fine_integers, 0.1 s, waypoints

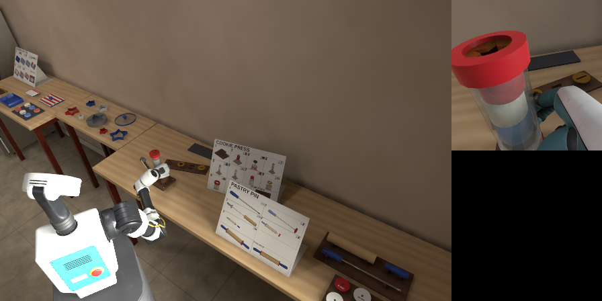R 598 -405 101, 71 13 -69, 20 -98 2, 47, tips 16 16 124, 25 77 125, 6 78 125, -10 43 56, -22 42 51. Base. Camera -850 -254 1380, 71 -29 -64, -42 -91 -6
59841,-40490,10067,-28225,-2937,-12124,4672,1615,1595,12436,2485,7701,12511,602,7834,12481,-1005,4298,5566,-2198,4193,5053,0,0,0

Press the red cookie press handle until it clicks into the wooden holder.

59841,-40490,9867,-28249,-2870,-11681,3235,1897,5878,11001,2147,5519,12007,537,5629,11788,-1017,4325,5556,-2159,4194,5045,17,1,3
